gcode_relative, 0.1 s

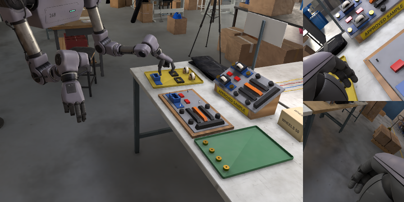R 444 -300 214, 0 0 -100, 79 -61 0, 29, tips 15 25 124, 22 69 125, 5 69 125, -11 40 66, -27 38 60. L 440 412 129, 1 -1 -100, -65 -76 0, 52, tips 15 -13 124, 23 -80 126, 5 -80 126, -11 -40 66, -27 -37 59. Base. Camera 1100 -874 773, -44 74 -50, 86 52 2

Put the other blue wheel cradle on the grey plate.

T1 G91 G1 X0.0 Y0.0 Z0.0 A0.0 B0.0 C0.0 S29.2
T2 G91 G1 X-17.0 Y13.9 Z-1.5 A0.2 B0.1 C-0.3 S52.5
